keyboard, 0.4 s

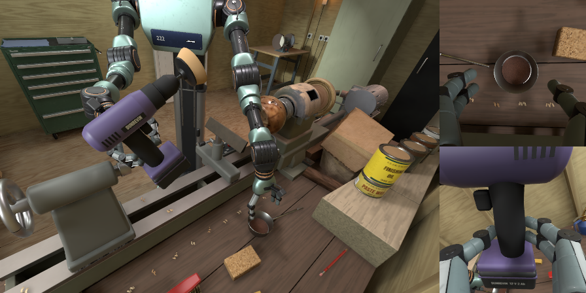R -138 261 325, 72 8 -69, -64 46 -61, 35, tips 0 -30 145, 12 23 147, -12 23 147. L 209 592 444, 19 97 -14, -82 7 -57, 100, tips 0 59 145, 12 -58 147, -12 -58 147. Camera 1413, 5 59 80, 100 -8 0

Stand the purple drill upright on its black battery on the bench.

R> x15 L> a4 r32 s25 k2
